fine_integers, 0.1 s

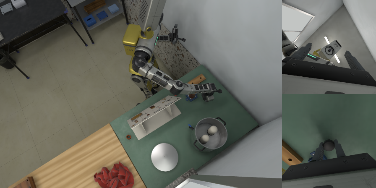R 571 -181 34, 0 0 -100, 55 -84 0, 34. L 219 149 366, 10 -47 88, -10 87 47, 110. Base. Camera 365 -840 1525, -20 35 -92, 95 29 -10
57061,-18067,3393,-30106,-8929,-51,3350,21880,14893,36592,4909,722,1275,11000,0,0,0

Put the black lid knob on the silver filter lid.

56873,-18045,8048,-29968,-9377,-49,2393,21839,14865,36603,4910,720,1275,11000,0,2,2
